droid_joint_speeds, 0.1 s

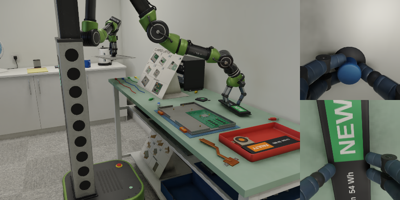R joints 24 25 49 14 -36 159, 621 -440 38, 0 0 -100, -98 19 0, 39, tips 0 -28 145, 12 28 147, -12 28 147. L joints 48 -21 131 -28 -82 -136, 235 466 214, 0 0 -100, -8 100 0, 12, tips 0 16 144, 12 -13 146, -12 -12 145. Torso joints 773. Base. Camera -229 -1369 423, 37 88 -30, 92 -39 -1

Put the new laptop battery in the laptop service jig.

[-0.01, -0.12, 0.39, -0.09, -0.26, 0.12, 0.81, 0.000, 0.000, 0.000, 0.000, 0.000, 0.000, 0.000, 0.000, 0.000, 0.00, 0.00, 0.00, 0.00, 0.00, 0.00, 1.00, 0.000, 0.000, 0.000, 0.000, 0.000, 0.000, 0.000, 0.000, 0.000, 0.000, 0.000, 0.000, 0.00]
